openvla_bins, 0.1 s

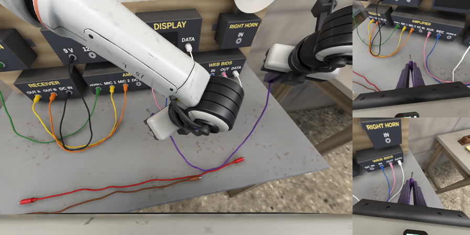R 299 -123 455, 23 -3 97, 94 28 -21, 13. L -57 1 430, -43 7 90, 75 -53 40, 12. Base. Head 0 54. Camera 480, 0 -59 -81

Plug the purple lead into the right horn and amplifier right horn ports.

125 118 127 128 119 116 1 138 125 136 128 135 138 1 128 128 128 128 128
